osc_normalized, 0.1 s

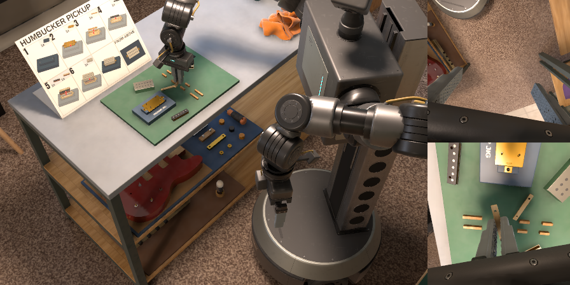R 531 -239 80, 0 0 -100, 83 -55 0, 8. L 348 435 294, 0 0 -100, 0 100 0, 110. Camera 546 1049 1301, -6 -63 -78, -99 13 -3

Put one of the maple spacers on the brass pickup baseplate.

[0.117, 0.097, -0.002, 0.000, 0.003, -0.106, 0.90, 0.001, 0.000, 0.000, 0.000, 0.000, 0.000, -1.00]
